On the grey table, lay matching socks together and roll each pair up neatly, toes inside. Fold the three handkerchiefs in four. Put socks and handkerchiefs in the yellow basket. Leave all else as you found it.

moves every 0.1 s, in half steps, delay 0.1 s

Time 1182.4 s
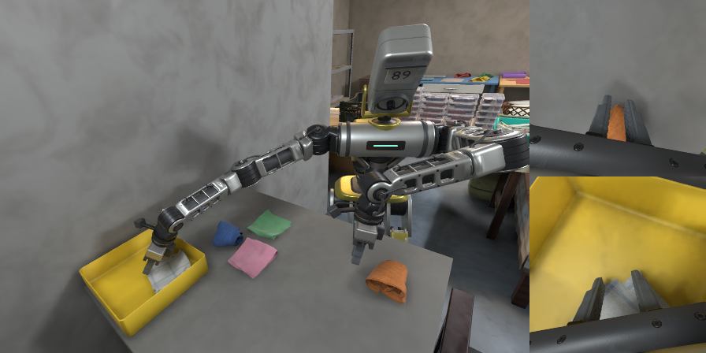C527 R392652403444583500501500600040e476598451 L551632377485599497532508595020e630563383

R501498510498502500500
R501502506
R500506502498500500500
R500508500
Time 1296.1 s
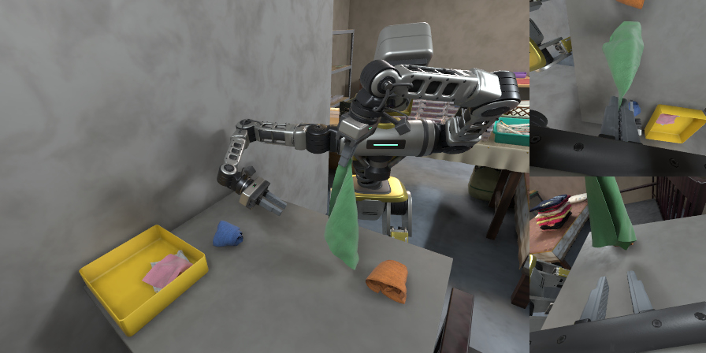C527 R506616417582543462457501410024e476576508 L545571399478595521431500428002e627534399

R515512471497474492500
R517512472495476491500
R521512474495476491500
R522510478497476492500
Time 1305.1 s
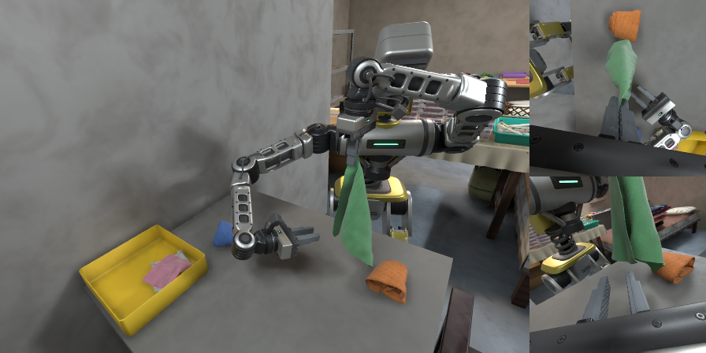C527 R528624397593517533534501406024e476593448 L551571399497600504429500429002e621537400

L498500502491498491500e484488523
L500500500496498496500
hold
hold
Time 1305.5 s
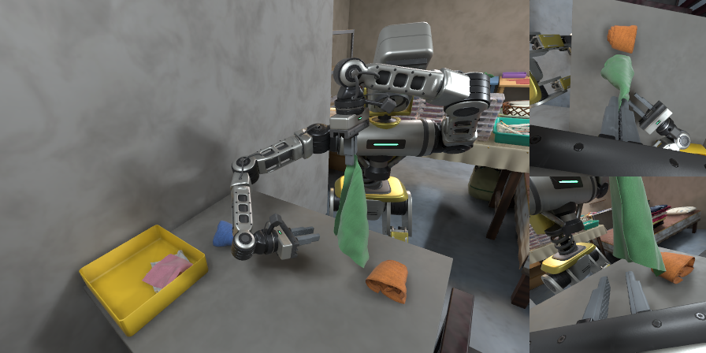C527 R528624397593517533534501406024e476593448 L550571399507600493431500427002e617534404

hold
hold
hold
hold
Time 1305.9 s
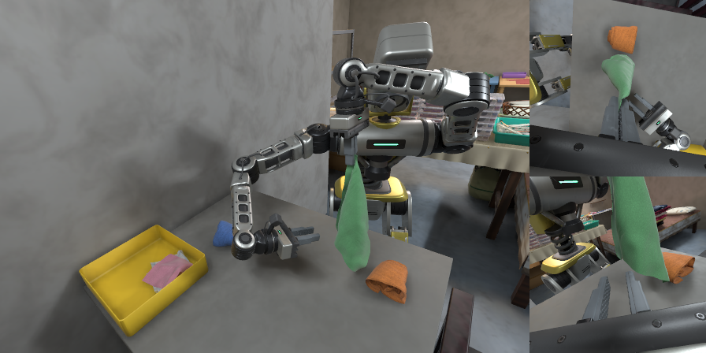C527 R528624397593517533534500406024e476593448 L550571399507600494432500427002e617534404

hold
hold
hold
hold
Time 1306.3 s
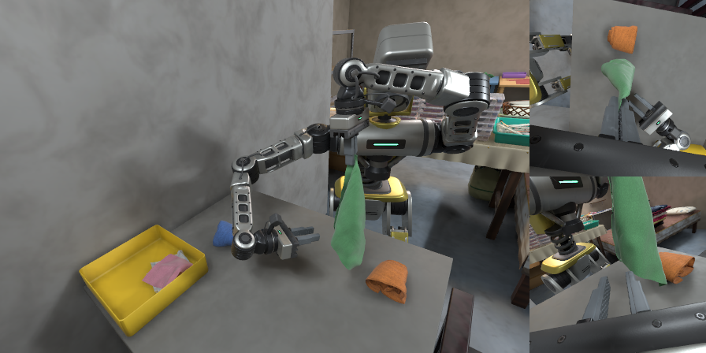C527 R528624397593517533534500406024e476593448 L550571399507600494431500427002e617534404

hold
hold
hold
hold
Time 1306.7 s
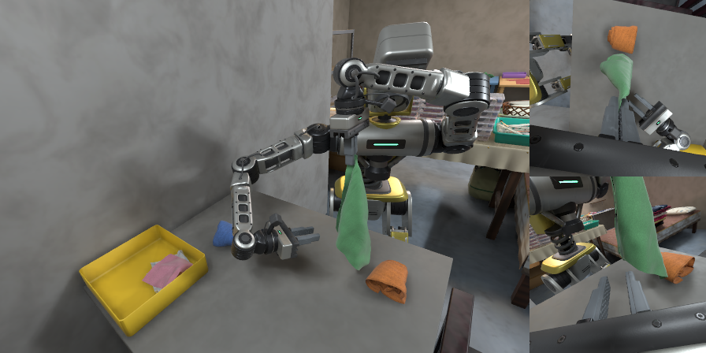C527 R528624397593517533534500406024e476593448 L550571399507600494431500427002e617534404

hold
hold
hold
hold
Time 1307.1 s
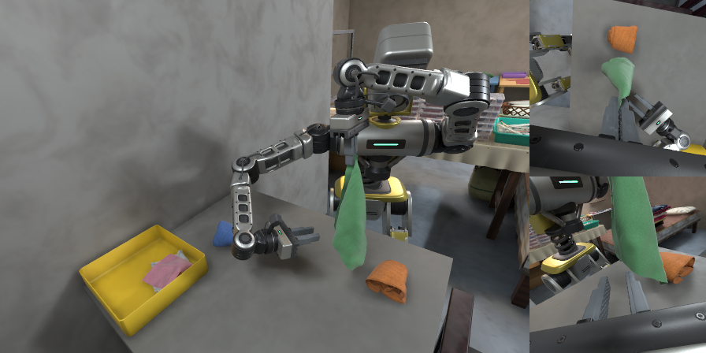C527 R528624397593517533534500406024e476593448 L550571399507600494432500427002e617534404

hold
hold
hold
hold
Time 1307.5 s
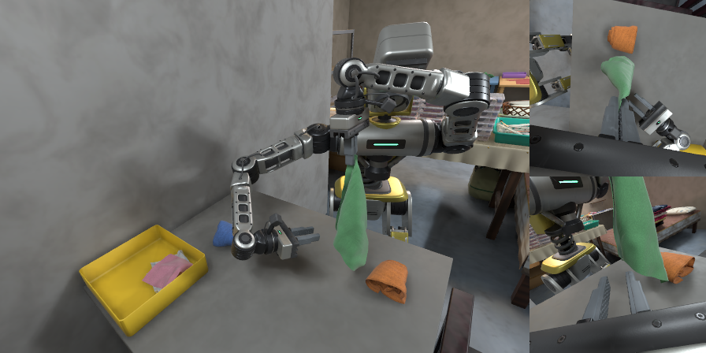C527 R528624397593517533534500406024e476593448 L550571399507600494432500427002e617534404

hold
hold
hold
hold
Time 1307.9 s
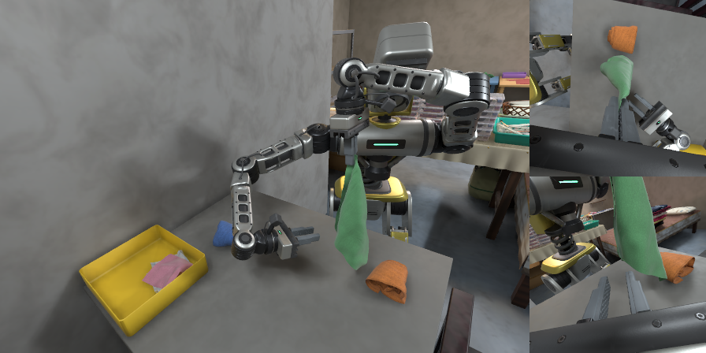C527 R528624397593517533534500406024e476593448 L550571399507600494431500427002e617534404

hold
hold
hold
hold
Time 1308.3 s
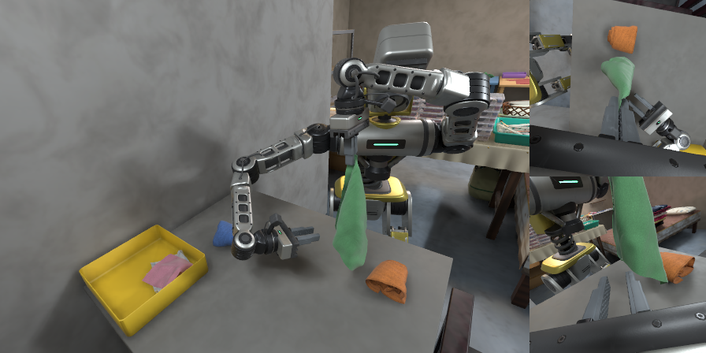C527 R528624397593517533534500406024e476593448 L550571399507600494431500427002e617534404

R494500499500502500500 L498500500502498502500
R486498499498504502500 L496500500504498504500
R472494497497508506500 L492498499505496507500
R460492496497512510500 L488498499507494509500
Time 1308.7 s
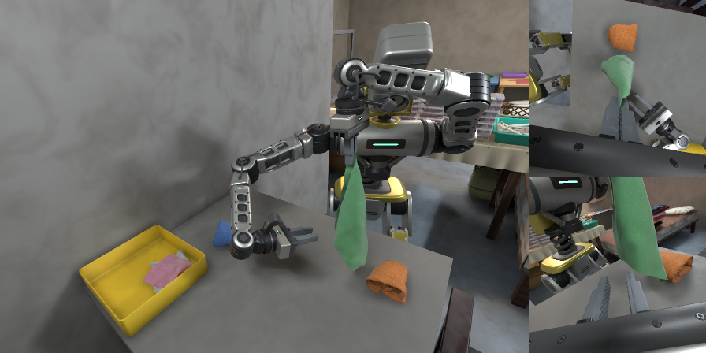C527 R527624397593518532532500405024e476593448 L550571399505600495432500427002e617535404

R456492498499512510500 L484498500507492509500
R456494498499512510500 L484500500509492511500
R456494500497514510500 L484500500509492511500
R456494502497514510500 L484500498509492511500
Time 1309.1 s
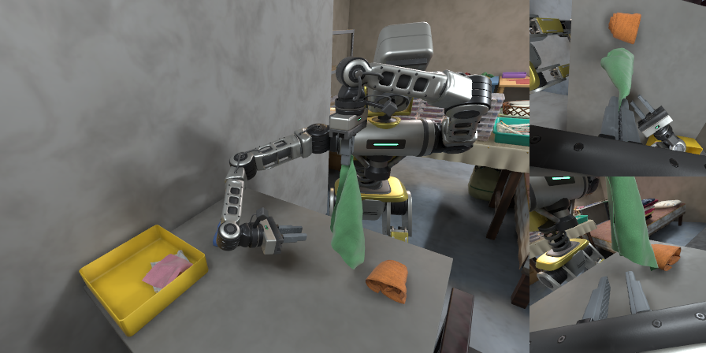C527 R518622396594525523524501403024e474590453 L547571399498600501436499423002e617536403

R455494504497512510500 L482500500509492511500
R457494504497512510500 L482500500509492511500
R457494504499514512500 L482500498507492511500
R457496506499516514500 L482500500507490511500
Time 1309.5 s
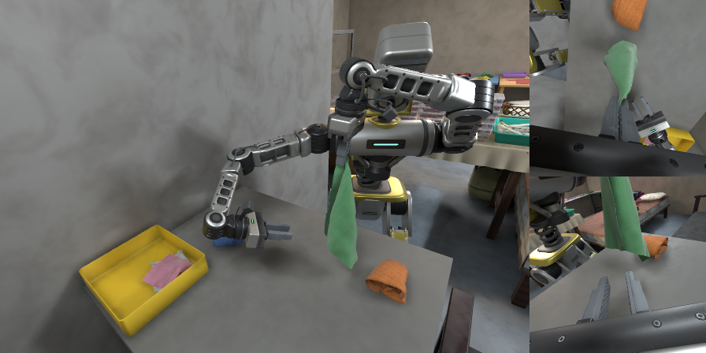C527 R508621397594532513514500401024e472588458 L543571399490599507441500420002e617538401

R459496508500516516500 L480500500507490511500
R459498510500516516500 L480502500507490513500
R457498510500518516500 L478504500507490513500
R457498512500518518500 L478504500509488513500
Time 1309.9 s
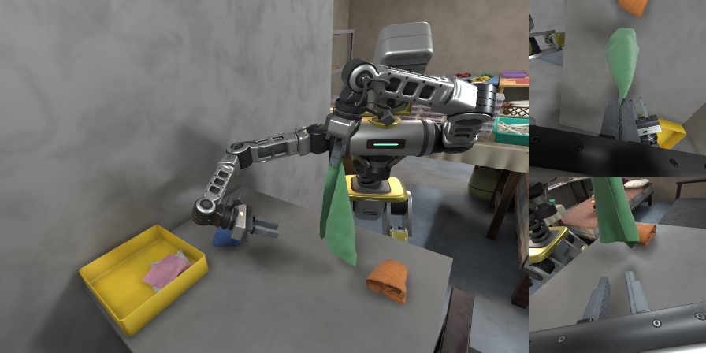C527 R499620398590543502502501400024e470585465 L539571399481598511447499415002e618539399

R456496514500516518500 L478504502509490513500
R460496514500516516500 L478504502507490511500
R471498511501512512500 L482504500505492509500e502500500
R481500508499508508500 L488502501
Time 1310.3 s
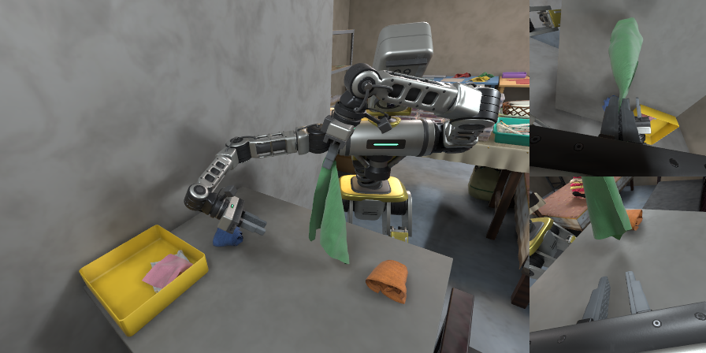C527 R490620401584554491489500401024e469583473 L534572399472595515453500412002e618542398

R492500503500504504500 L496500500500498504500
hold
R500500500
hold
